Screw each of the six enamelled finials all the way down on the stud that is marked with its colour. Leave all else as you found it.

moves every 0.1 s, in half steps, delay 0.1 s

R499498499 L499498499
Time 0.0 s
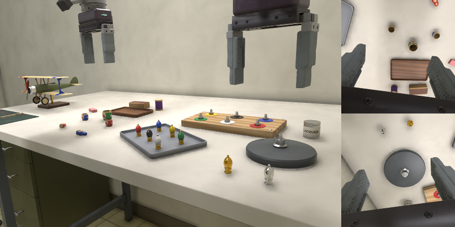C513 R535513352499600499430500571094e503399327 L451504436499600499430500571094e424390403

R489502509501476499500
R473508521501440496500
R462514530500416492500
R458514534500406492500
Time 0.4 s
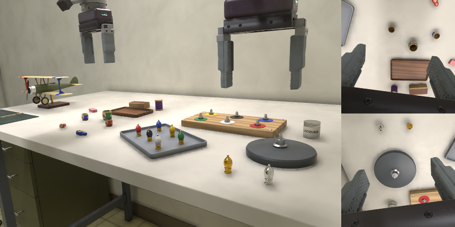C513 R532515355501600500412501548094e502399328 L451504436499600499430500571094e424390403

R459514536500404492500
R458516534497402492500
R458516534496402490500
R458514534496402490500
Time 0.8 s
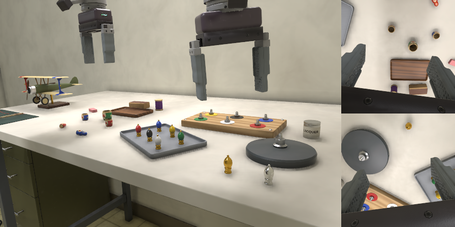C513 R522519364508600502405508468094e494401336 L451504436499600499430500571094e424390403

R456514536494404489500
R456514536491404489500
R458514534491404489500
R459516536490404487500
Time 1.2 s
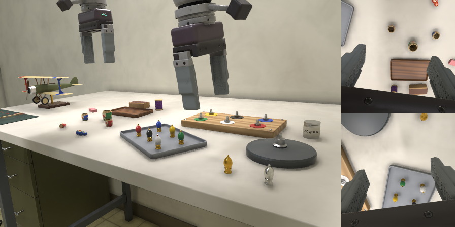C513 R513522372514599504452510413094e488403342 L451504436499600499430500571094e424390403

R458516534487404487500
R458514534487404487500
R461514531490422490500
R468512527493448493500
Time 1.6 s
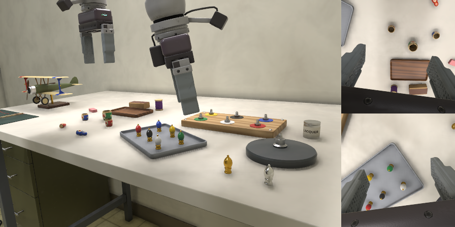C513 R505526379519598505519502402094e480407348 L451504436499600499430500571094e424390403

R477506517496474496500
hold
R497500500503498500500
hold
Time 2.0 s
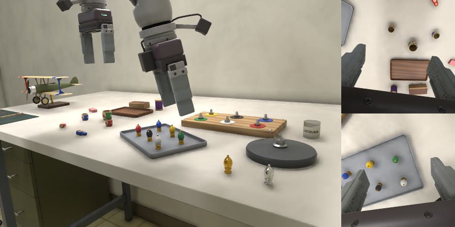C513 R502527382520598506531500405094e478408350 L451504436499600499430500571094e424390403

R500498497
hold
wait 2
R499496496
hold
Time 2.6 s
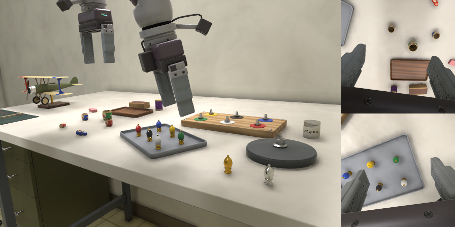C513 R502527382520598507531500405094e478408350 L451504436499600499430500571094e424390403

hold
hold
hold
R500498497e500502500 Le499504499
Re500502500 L500496497e496506496
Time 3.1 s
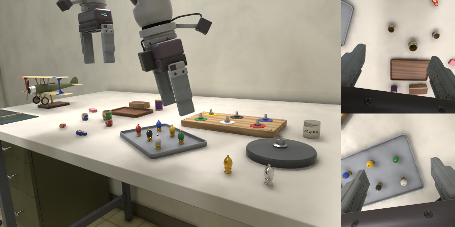C513 R502527382520598507531500405094e478408349 L451504436499600499430500571094e424390403

Re500504497 Le496506493
Re499504496 Le496510493
Re497504494 Le493512490
Re497506494 Le491514489
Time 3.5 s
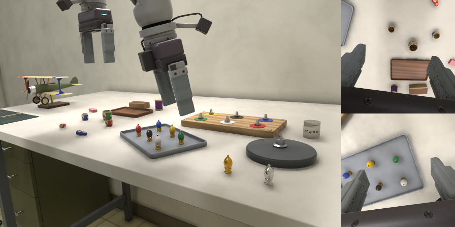C513 R502527382520598507531501405094e478408349 L451503436499600499430500571094e423391402

R499496499e496506493 Le491514489
Re497506492 Le493514490
Re497508492 Le494512492
Re499508493 L497498497e494512492
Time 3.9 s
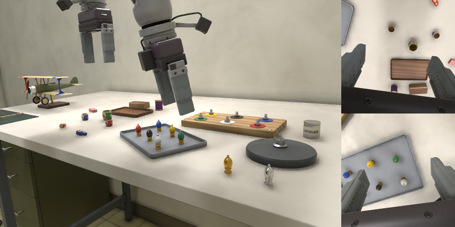C513 R502526382520598507531501405094e477409347 L451503436499600499430500571094e421394399

Re499508493 Le494512492
Re499508493 Le496512493
R500498497e499508496 Le496512493
Re499508496 Le496512493
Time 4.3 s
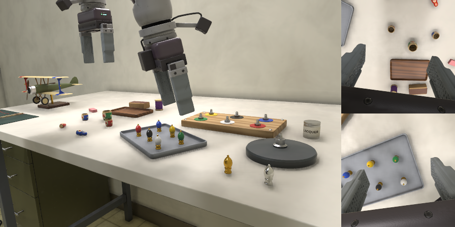C513 R502526382520598507531501405094e476410345 L451503436499600499430500571094e420396398

Re497508494 Le497512494
Re499508496 Le497512494
Re499508496 L500498497e497512494
Re499508496 Le497512494
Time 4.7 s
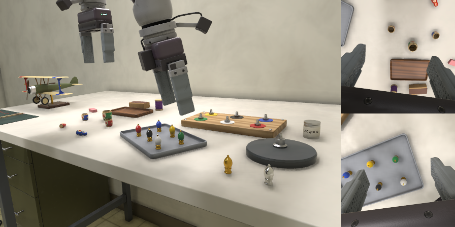C513 R502526382520598507531500405094e475411343 L451503436499600499430500571094e418399396

Re499508496 Le497510494
R500500497e499508496 Le499510496
Re499508496 Le499510496
Re499508496 Le499510496
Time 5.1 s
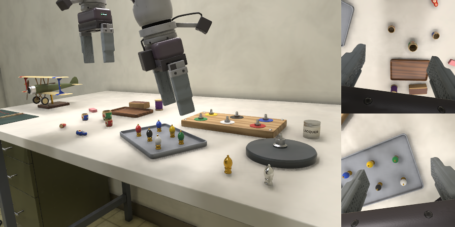C513 R502527382520598507531500405094e475412342 L451503436499600499430500571094e417401395

Re499508496 L500500497e499510496
Re499508496 Le499510496
R499500499e499508496 Le499510496
Re499508496 L499498499e497510497
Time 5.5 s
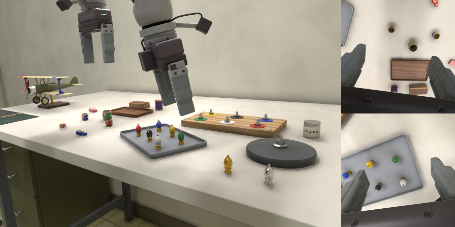C513 R502527382520598507531500405094e474414340 L451504436499600499430500571094e416403394

Re499506496 Le497510497
hold
Re500502500 Le500504500
hold
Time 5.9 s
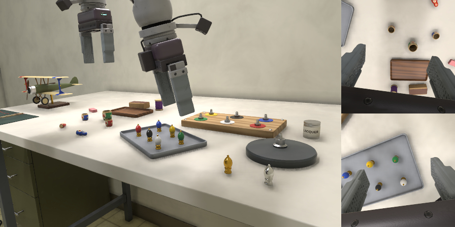C513 R502527382520598507531500405094e474414340 L451503436499600499430500571094e416404393

hold
R503518503499500499460
R507538507497502500460
R509544508499502501460
R507536507500500500481
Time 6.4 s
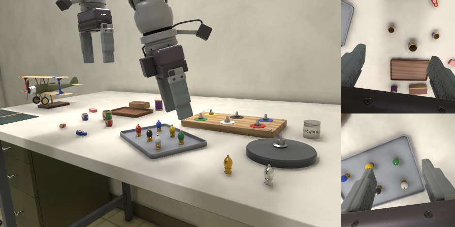C513 R503532383520598505530499405053e476420343 L451504436499600499430500571094e416404393

R503520503
hold
hold
hold
